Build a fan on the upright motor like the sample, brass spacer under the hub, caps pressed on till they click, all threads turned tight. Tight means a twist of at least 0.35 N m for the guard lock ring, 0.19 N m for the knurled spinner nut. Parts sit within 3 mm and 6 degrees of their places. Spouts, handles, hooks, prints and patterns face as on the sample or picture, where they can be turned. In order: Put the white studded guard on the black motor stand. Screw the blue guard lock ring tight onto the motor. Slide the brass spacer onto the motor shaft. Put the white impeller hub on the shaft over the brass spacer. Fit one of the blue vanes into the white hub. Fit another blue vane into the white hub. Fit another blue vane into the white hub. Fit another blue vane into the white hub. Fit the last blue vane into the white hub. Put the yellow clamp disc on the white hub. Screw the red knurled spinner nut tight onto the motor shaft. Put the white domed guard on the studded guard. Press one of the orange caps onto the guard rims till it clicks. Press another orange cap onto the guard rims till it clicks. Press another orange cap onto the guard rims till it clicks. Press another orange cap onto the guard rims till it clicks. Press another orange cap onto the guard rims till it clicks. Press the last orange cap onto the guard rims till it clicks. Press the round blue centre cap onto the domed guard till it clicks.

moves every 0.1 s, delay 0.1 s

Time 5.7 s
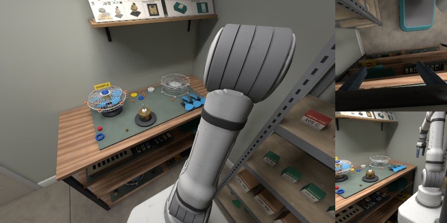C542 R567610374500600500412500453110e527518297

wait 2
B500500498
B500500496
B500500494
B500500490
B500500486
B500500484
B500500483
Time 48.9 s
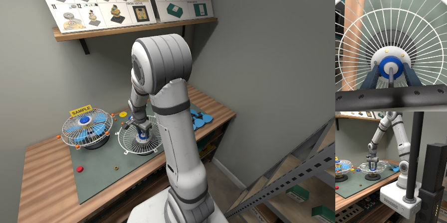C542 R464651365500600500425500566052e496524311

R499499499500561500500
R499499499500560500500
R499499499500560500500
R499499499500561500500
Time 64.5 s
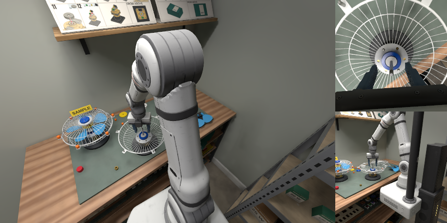C542 R464640365500600501600500499061e500521303

R477467473499530500500
R473479469499536500500
R471490468499538500500
R471496467500539500500
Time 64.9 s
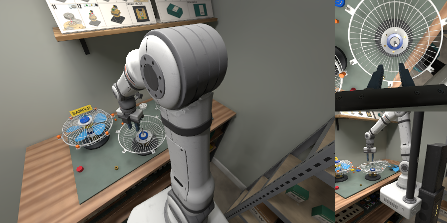C542 R455625355500600501592500460032e504518292

R471500466500539500500
R472505467500538501500
R473520469499537501500
R474536470499535501500
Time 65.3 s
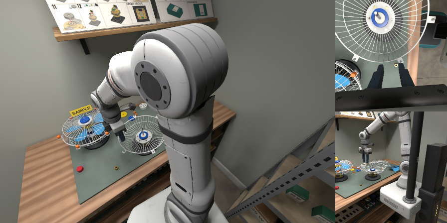C542 R443625340501600501556501417032e503517288

R477549475499530500500
R482555479500525500500
R487553484500519501500
R490546488500514501500
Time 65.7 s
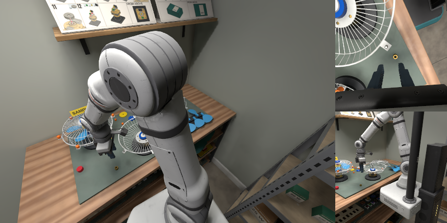C542 R433644329501600500514500401032e489521293

R495534494499508501500
R499523498
R500511500
hold
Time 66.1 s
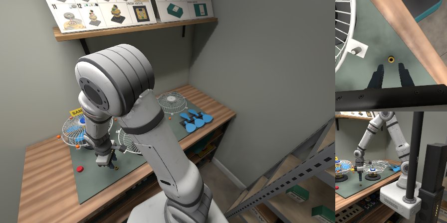C542 R430660326500600500501500400032e478526298

hold
hold
R501508500501500500500
R501516499
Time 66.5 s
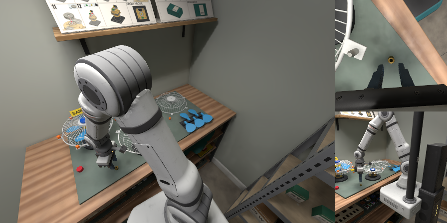C542 R430661326500600500501500400032e478526299

R500521499
R500521500
R500517500
R500512500
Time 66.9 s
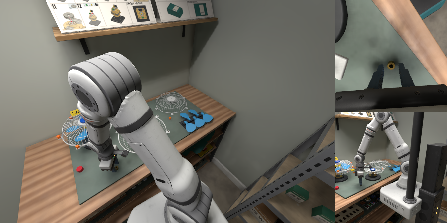C542 R430670326500600500501500400032e472530302

hold
R501501500
R501500500500500500468
R500500500
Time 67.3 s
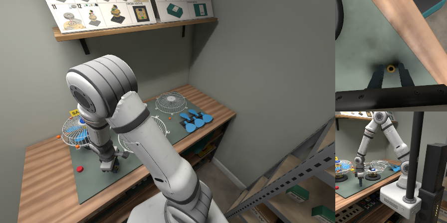C542 R430672326500600500501500400032e470532303

hold
hold
hold
hold
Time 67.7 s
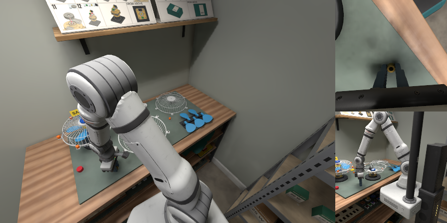C542 R430672326500600500501500400017e469532303

hold
hold
R500490500
R501477500
R504463503
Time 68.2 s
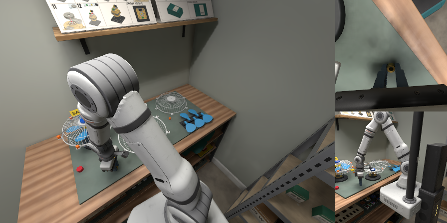C542 R430669326500600500501500400017e471531302

R506453507
R509444512
R513440515
R517440519
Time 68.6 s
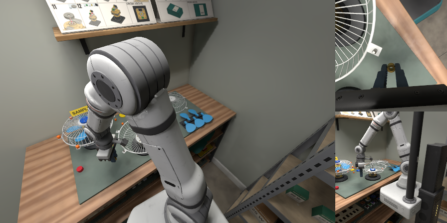C542 R433648330499600500501500400017e485523296

R520444523
R527458532
R535474541
R541488548
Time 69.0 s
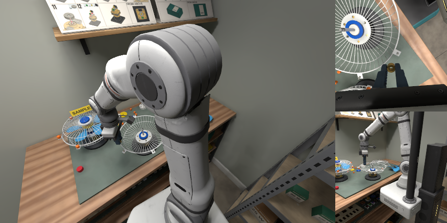C542 R444627341499600500501500400017e501518289

R542497550
R539503545
R532506538
R520512524501499499500
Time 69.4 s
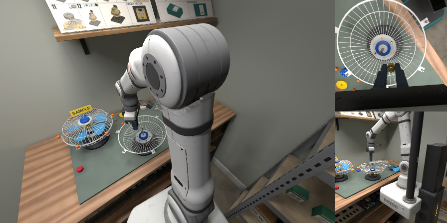C542 R460625360499600500501500400017e505518293

R509516511
R502512503
hold
hold
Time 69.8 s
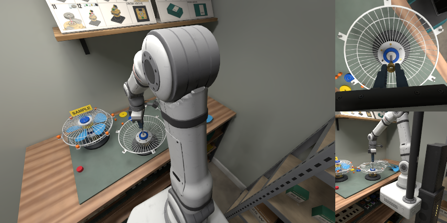C542 R464630365500600501502501400017e504519298

hold
R500504500
R500509500
R500513500
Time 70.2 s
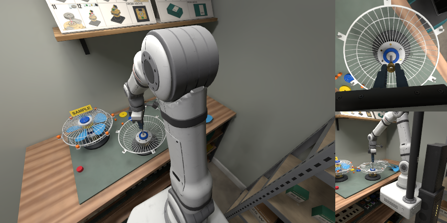C542 R464631365500600501502501400017e503519299

R500515500
R500516500500501500500
R500516500
R500516500
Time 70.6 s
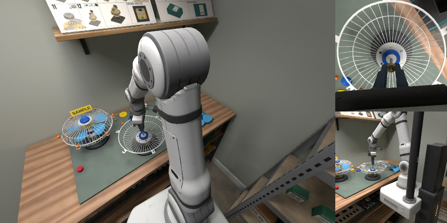C542 R464638365500600500501500400017e501520302

R500516500
R500516500
R500515500
R500513500
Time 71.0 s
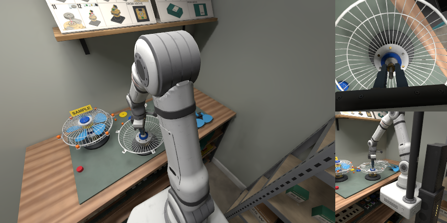C542 R464645365500600500501500400017e499522306

R500511499
R500506499
hold
hold
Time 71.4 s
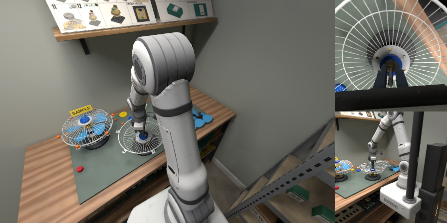C542 R464648365500600500501500400017e497523309

R500501500500500500510
R500501500500500500509
hold
R500500500
hold
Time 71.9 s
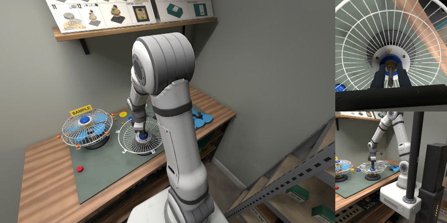C542 R464649365500600500501500400026e497523309

hold
hold
R500492500
R500483500
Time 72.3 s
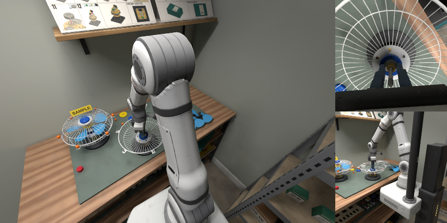C542 R464649365500600500501500400026e497523309

R501472500
R500465503500500500540
R497463520500501501540
R494468540500502502540
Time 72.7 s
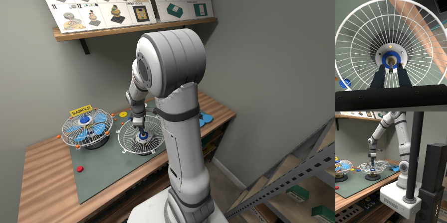C542 R464638366500600501501501400026e501521303

R492480558499503502540
R490490567499503502540
R490496570500504503500
R490499570501504503500
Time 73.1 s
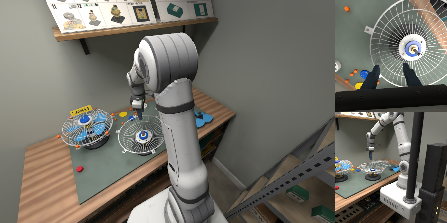C542 R461628388497600500497500400055e498525314

R490508569501504503500
R490520567501504503500
R490530564501504503500
R491535561501503503500
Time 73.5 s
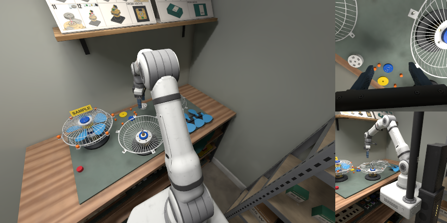C542 R457631417493600500491499400077e493539336

R491538561501503503500
R491539560501504503500
R491539553502503503500
R492536544502503502500
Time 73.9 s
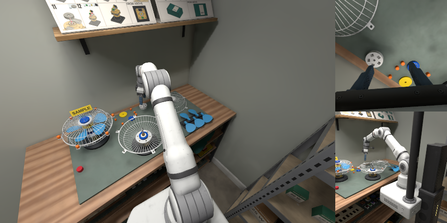C542 R453646443489599501486499401077e489564357

R494531527501502502500
R496525512
R498513503
hold
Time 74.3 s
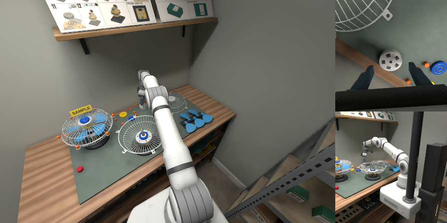C542 R451660455486599502484499401077e487585367

hold
hold
R498508500
R496516500
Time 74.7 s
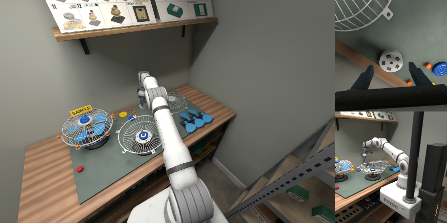C542 R450661456486599502484500401077e487586367

R496521500
R497520501
R497517501
R498513500
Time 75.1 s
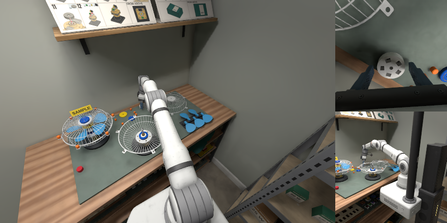C542 R449669456486599502484500401077e485590368

R499506499
hold
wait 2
R500500500500500500460
R500499500500500500460
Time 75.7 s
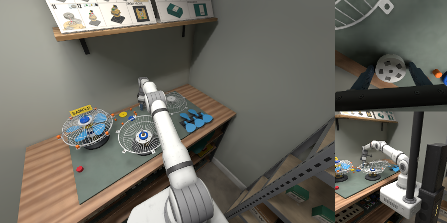C542 R448672456486599502484500401077e485592368

R500500500500500500460
R500500500500500500460
R500500500500500500490
R500500500500500500490
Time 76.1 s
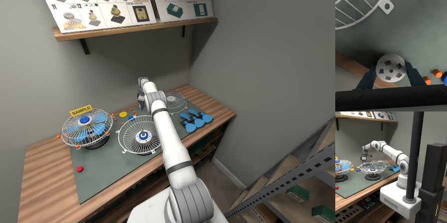C542 R448672456486599502484500401062e485592369

R501500500500500500490
hold
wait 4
R501490499
R503478497
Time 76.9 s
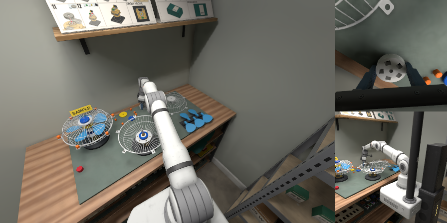C542 R449672456486599502484500401062e485592368

R505465488
R507459476500501500500
R508456463500502499500
R508457453500503499500
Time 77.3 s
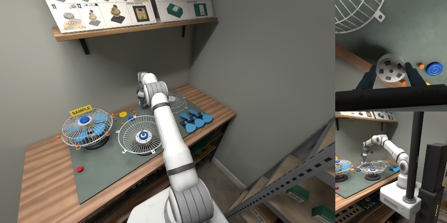C542 R451657449486599503483500402062e487577364

R508458449500503500500
R509458448499503500500
R509458448499503500500
R508460448499503500500
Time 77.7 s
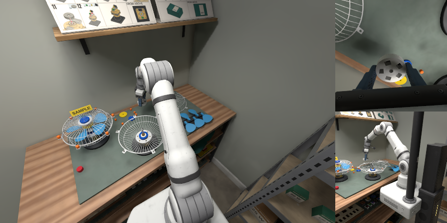C542 R454639427487599504478501402062e491549346

R509466445499504500500
R509473442499504500500
R510484438499504500500
R510493436499504500500
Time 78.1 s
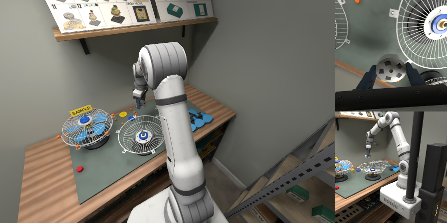C542 R458626404487599505473501404062e497531325

R510498435499504500500
R510499436499504499500
R510501442499503499500
R508505452500503500500
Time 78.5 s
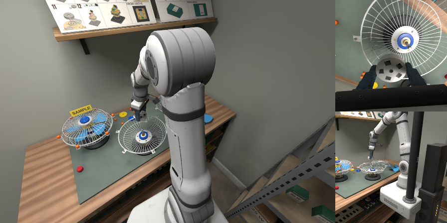C542 R462625376487599505467501405062e504520303

R505511470
R502514486
R500510497499500500500
hold
